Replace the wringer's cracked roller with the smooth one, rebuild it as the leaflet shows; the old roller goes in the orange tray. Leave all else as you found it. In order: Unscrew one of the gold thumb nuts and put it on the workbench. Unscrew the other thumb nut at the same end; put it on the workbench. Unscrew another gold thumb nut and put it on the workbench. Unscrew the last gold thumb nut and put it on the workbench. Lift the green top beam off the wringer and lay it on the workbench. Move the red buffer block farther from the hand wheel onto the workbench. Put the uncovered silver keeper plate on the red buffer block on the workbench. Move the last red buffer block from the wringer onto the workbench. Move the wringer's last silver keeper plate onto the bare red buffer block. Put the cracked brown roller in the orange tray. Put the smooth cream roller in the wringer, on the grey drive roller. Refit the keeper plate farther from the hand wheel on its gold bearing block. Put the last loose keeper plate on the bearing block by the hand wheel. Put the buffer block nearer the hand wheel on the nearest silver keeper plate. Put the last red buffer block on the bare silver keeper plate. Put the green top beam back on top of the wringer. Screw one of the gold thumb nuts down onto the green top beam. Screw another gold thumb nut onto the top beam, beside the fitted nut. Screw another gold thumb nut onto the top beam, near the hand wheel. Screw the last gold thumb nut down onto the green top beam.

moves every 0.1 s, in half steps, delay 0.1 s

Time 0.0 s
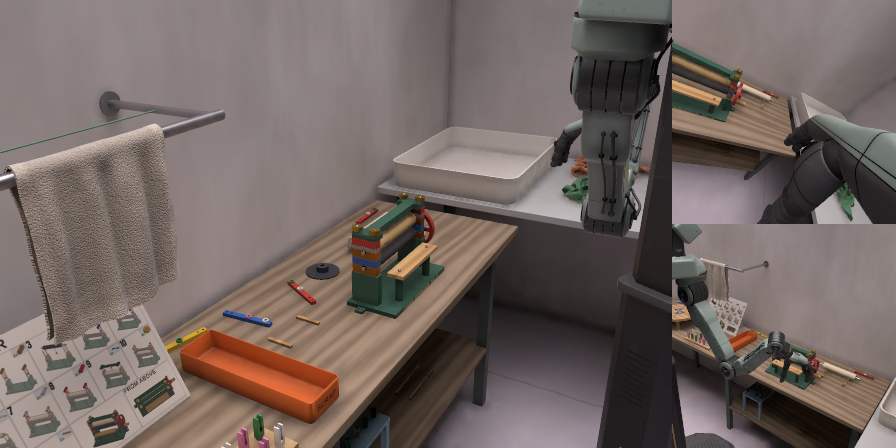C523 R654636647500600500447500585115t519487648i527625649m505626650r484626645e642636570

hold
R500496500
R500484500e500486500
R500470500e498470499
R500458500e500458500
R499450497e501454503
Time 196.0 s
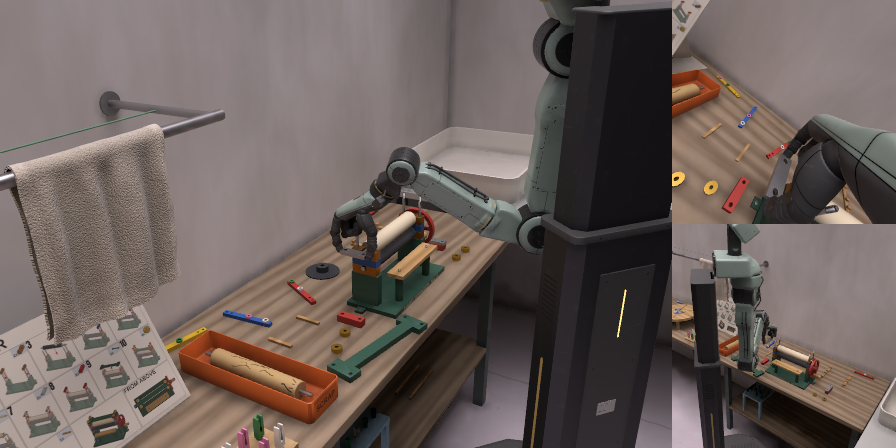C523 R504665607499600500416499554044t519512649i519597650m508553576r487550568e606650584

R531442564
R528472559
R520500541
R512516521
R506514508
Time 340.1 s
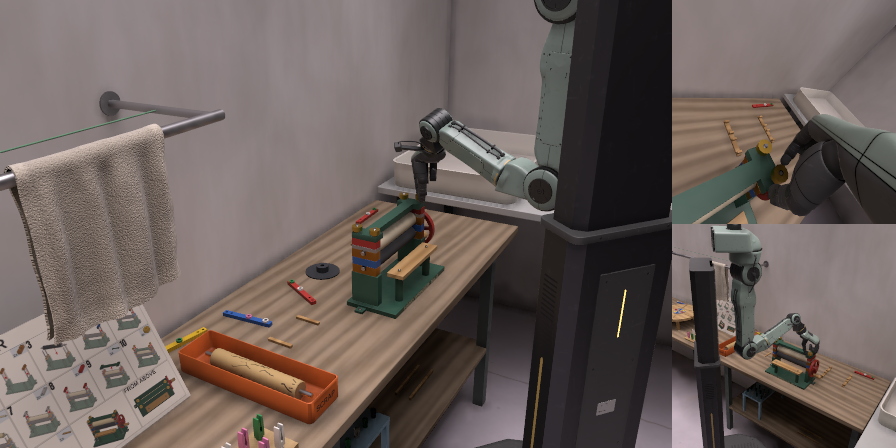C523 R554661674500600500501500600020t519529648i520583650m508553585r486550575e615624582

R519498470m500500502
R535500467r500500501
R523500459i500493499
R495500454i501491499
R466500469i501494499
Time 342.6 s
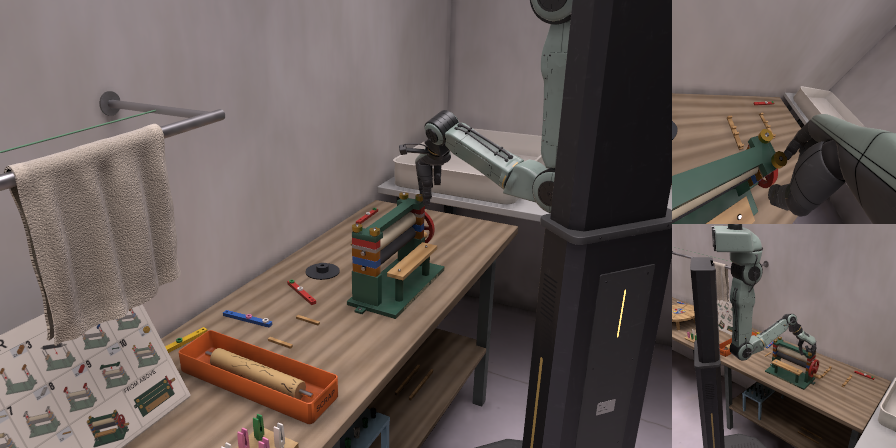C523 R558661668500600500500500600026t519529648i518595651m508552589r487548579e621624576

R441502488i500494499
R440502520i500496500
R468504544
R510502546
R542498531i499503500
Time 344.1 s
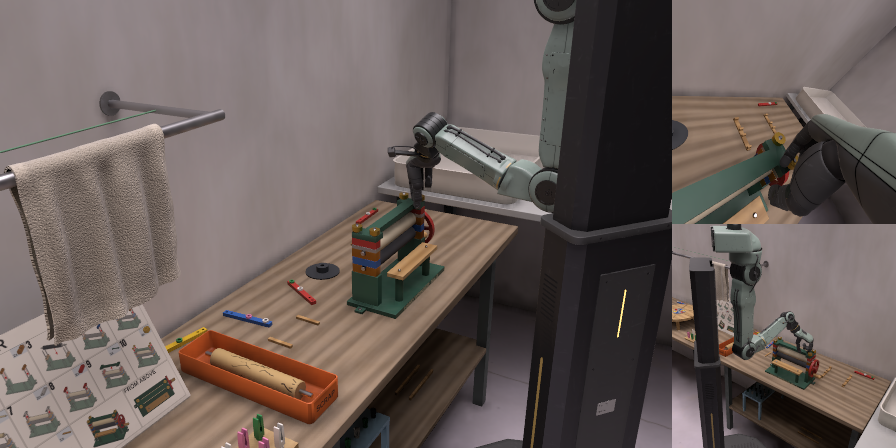C523 R549661667500600500501500600018t519529648i520579649m508552589r487549579e616624581

R554500508i498508501
R568500486i496512502
R557502465i496504500
R514500452i498491499
R470500464i499492499
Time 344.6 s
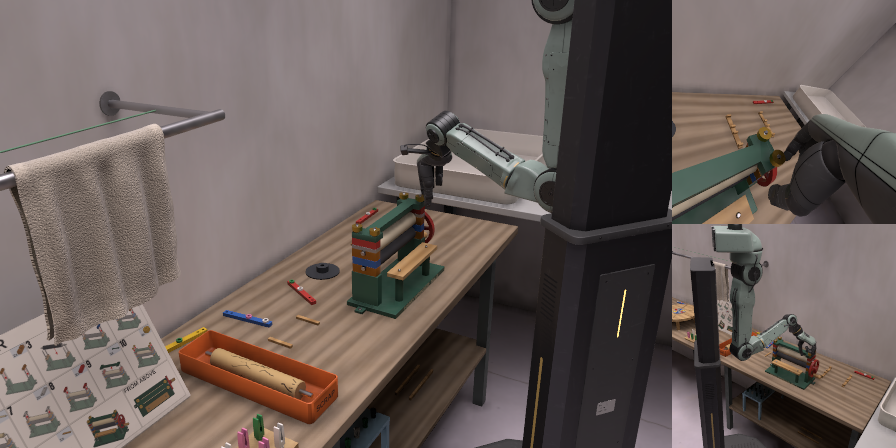C523 R558661667499600500501500600024t519529648i519592651m508552589r487548579e621624576

R441502488i499494499
R445502519i499497500
R472502543
R512500544i499501500
R538498536
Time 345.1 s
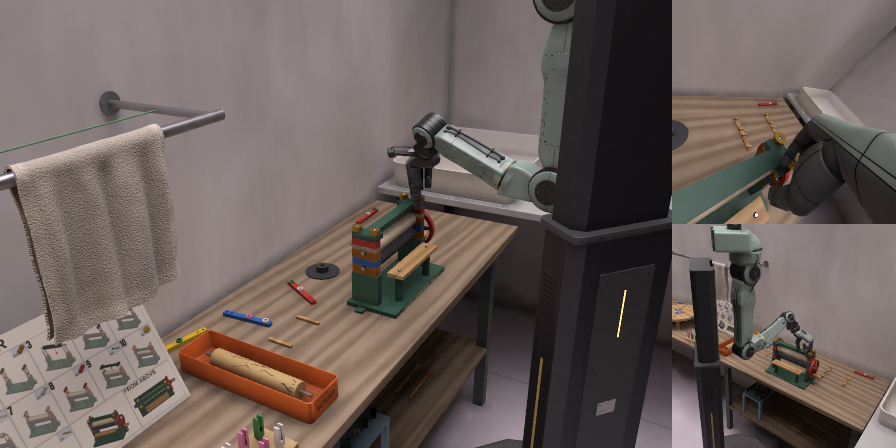C523 R549661666500600500501500600018t519528648i520579649m508552589r487548579e616624581

R538500530i498506501
R529500525i497504500
R513498517
Ri499499500
R496502501i500498500
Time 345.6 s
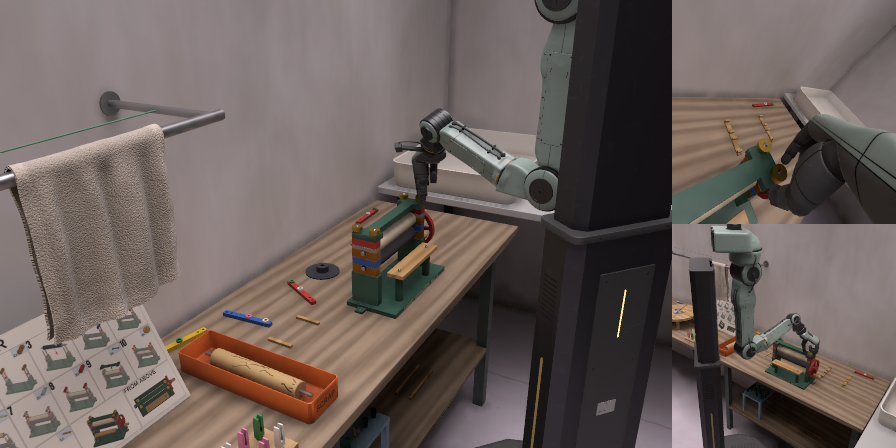C523 R555661675499600500501500600021t519529648i519585650m508552589r487549579e615624582

hold
R501500498
R504498489
R503500478
R518500472
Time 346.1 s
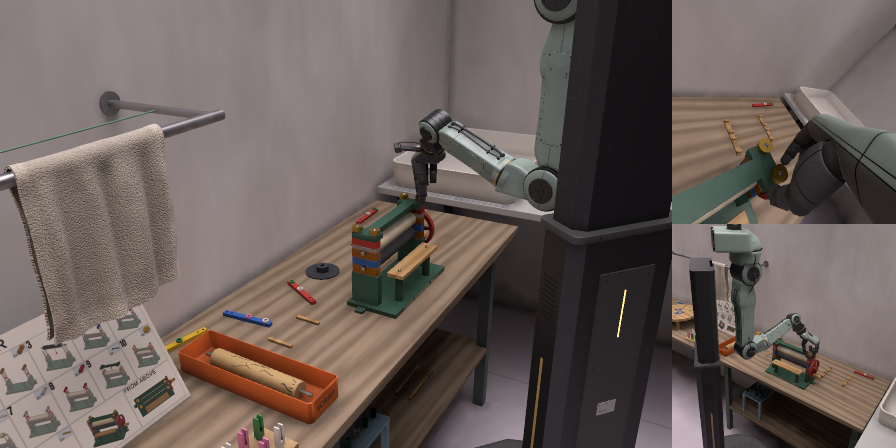C523 R554661673500600500501500600020t519529648i520584650m508552589r487549579e615624582

R533500467
R521502458i501494499
R495500454i501492499
R466500469i501492499
R448500492
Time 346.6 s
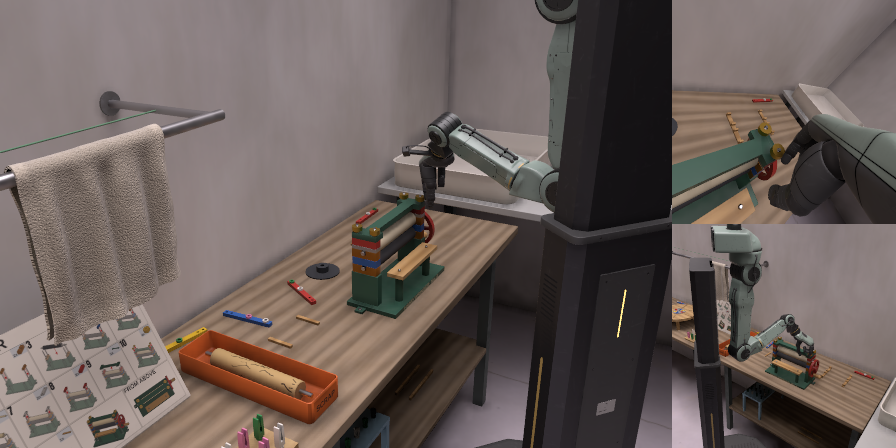C523 R558661664500600500502500600021t519529648i520585650m508552589r487548579e622624575

R453502520i500501500
R474502540
R509498541i499504501
R538498532i499505501
R550500520i498507501
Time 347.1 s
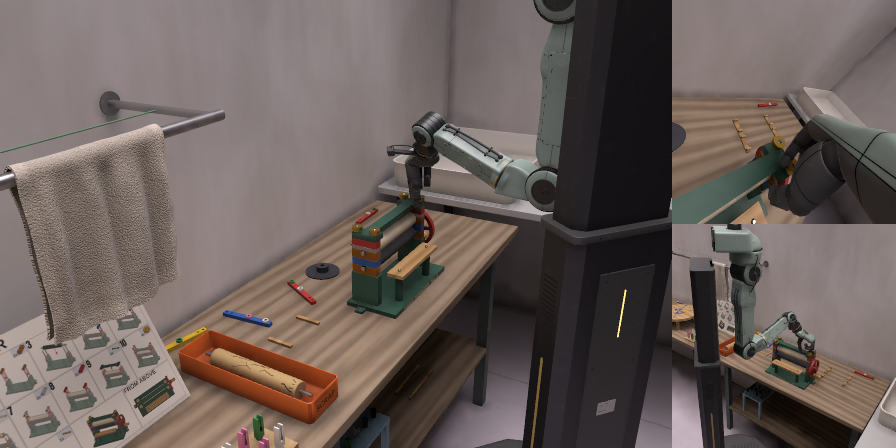C523 R549661669500600500501500600018t519529648i521579649m508552589r487549579e615624582

R556500509i497507501
R538500519i497498499
R512500540i499497499
R470500536i500497499
R442500514i500498500
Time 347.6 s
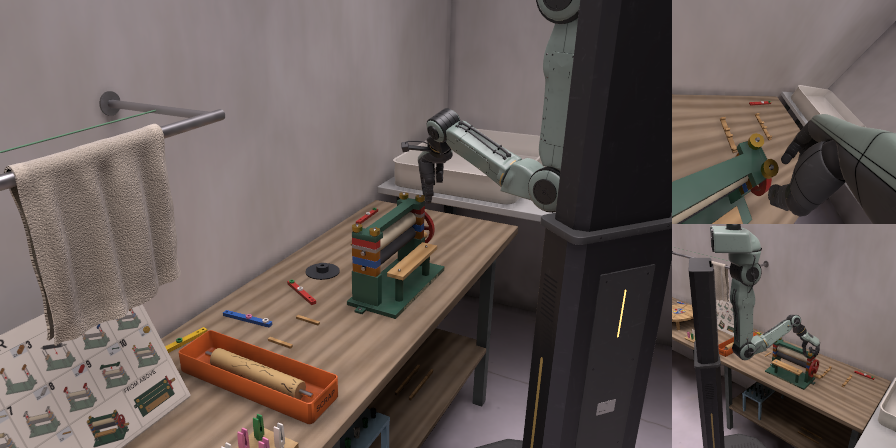C523 R558661677499600500501500600021t519529648i519586650m508552589r487549579e614624584

R455500478
R486500455t505506500
R526500460i500499500
R553498487t500501500
R546500520
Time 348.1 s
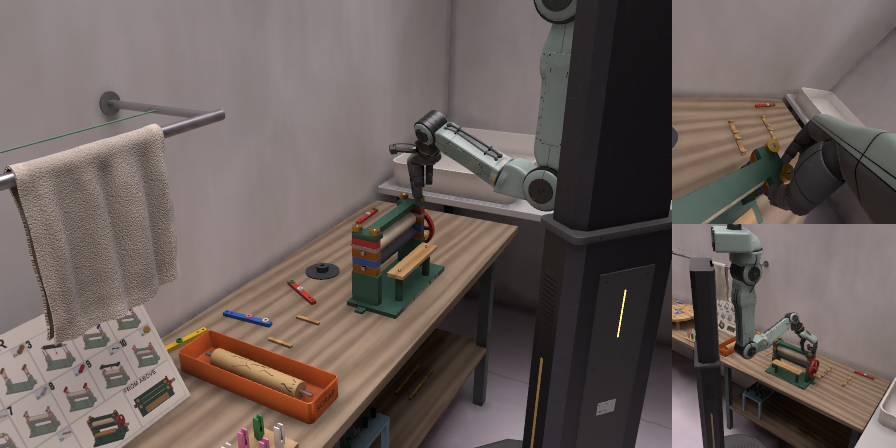C523 R554661671500600500501500600023t520529649i520590651m508552589r487549579e617624580

R515500543t499499500i500493499
R476500538i500498500
R449500514
R457500479
R483500456t505506500
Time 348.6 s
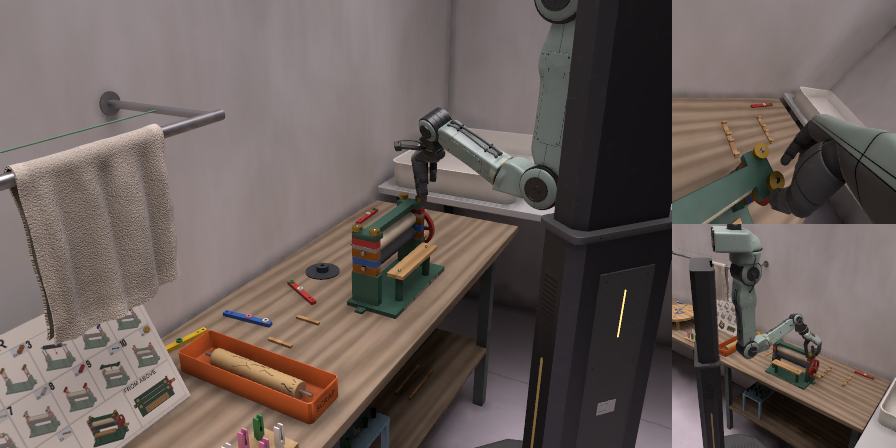C523 R551661677500600500501500600024t517525649i520584650m508552589r487549579e612624585

R524500462t502503500
R553498487t500501500
R548500521
R517500542i500494499
R475500536
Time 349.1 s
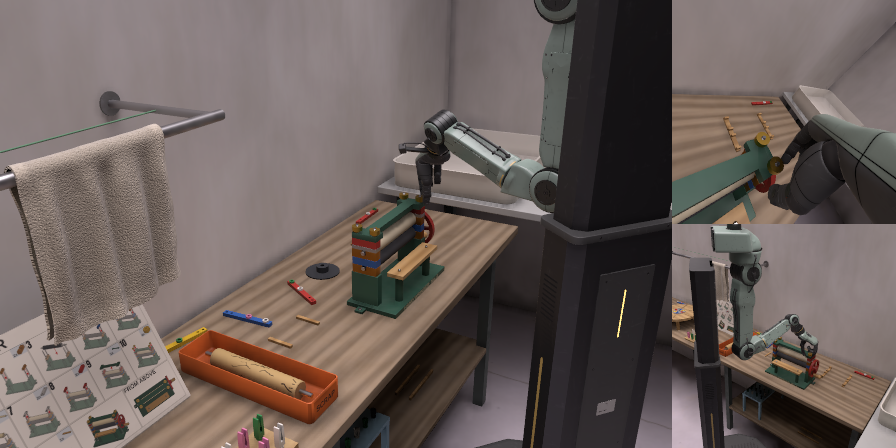C523 R558661674499600500501500600020t519529649i520584650m508552589r487549579e615624581

R447502513
R456500481i500501500
R485498457t504505499i500501500
R526500462t502502500
R553498487t501500500
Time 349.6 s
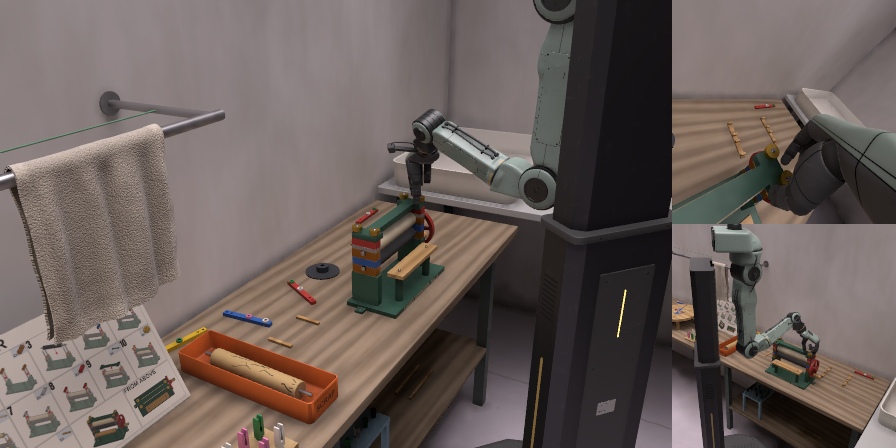C523 R551661672500600500501500600020t519529648i520584650m508552589r487549579e615624582

R546500520i500496499
R517502544i500493499
R476502538i500498500
R447500513
R457498479
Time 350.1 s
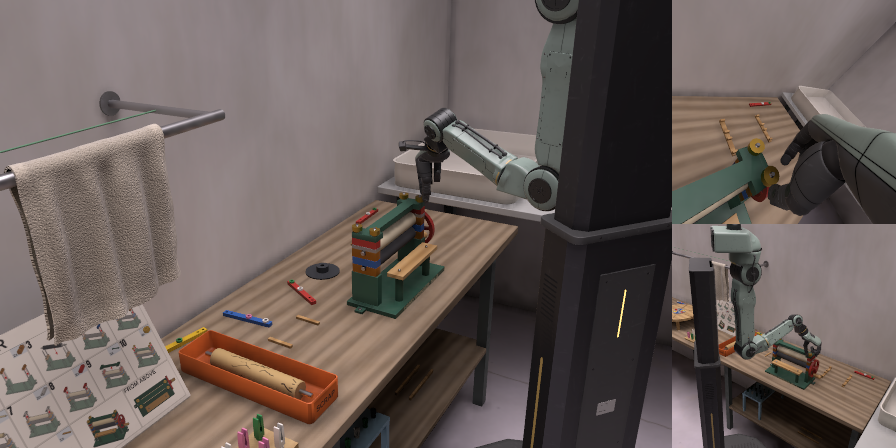C523 R554661677500600499501501600024t516525649i520584650m508552589r487549579e612624585

R483498456t504506500
R524500462t501502500
R551498486
R546502520
R519502543i500493499
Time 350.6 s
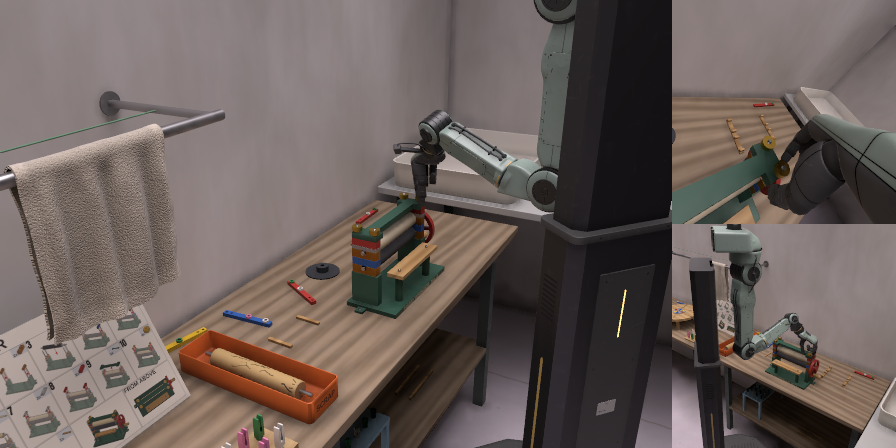C523 R557661672500600500501500600021t520529649i520587650m508552589r487549579e617624580

R476500538i500498500
R449500514
R469500491t501502500
R507502479t503506499
R519504481
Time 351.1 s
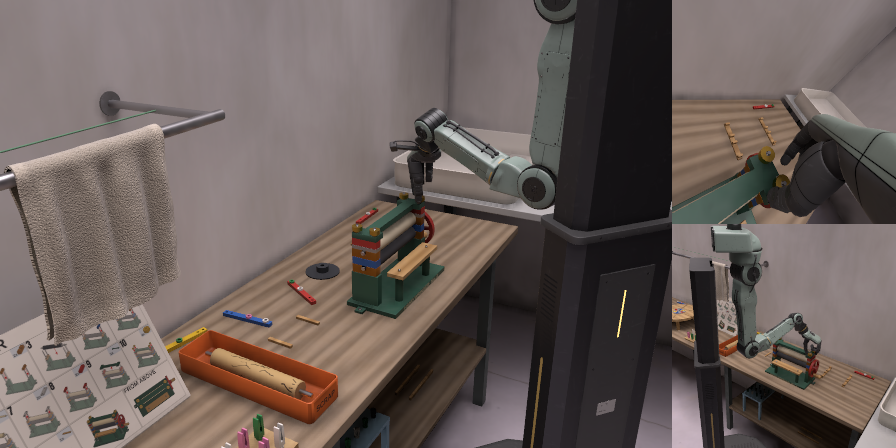C523 R551661677500600500501500600022t519527649i520583650m508552589r487549579e612624585

R511500491t500501500
Rt500499500
hold
hold
hold
